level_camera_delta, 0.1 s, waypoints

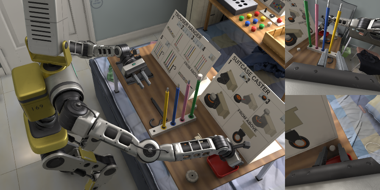R 423 1128 600, 60 79 14, 23 0 -97, 34. L 12 967 895, 54 32 -78, -82 0 -57, 27. Base. Camera 1455, 0 76 65, 100 0 0

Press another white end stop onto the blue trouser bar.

R502508502500500500500 L499499500 B500500500
